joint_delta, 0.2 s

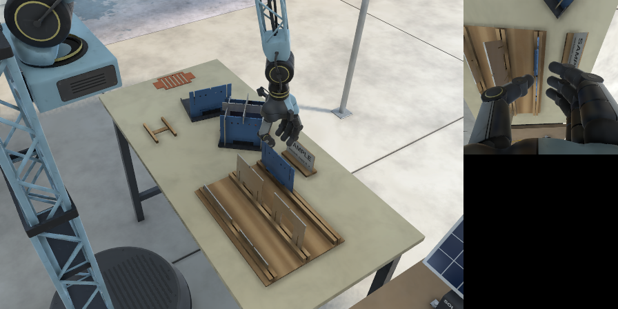R joints 22 58 -1 111 19 8 -39, 615 -223 1043, 7 0 -100, 100 -4 7, 24, tips 0 -25 175, 30 23 178, 0 23 178, -30 23 178. Torso joints 894. Camera -106 -1020 1940, 41 61 -67, 83 -56 0

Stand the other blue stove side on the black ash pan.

R513524503486531486458499t500500500i500499500m500500500r500500500
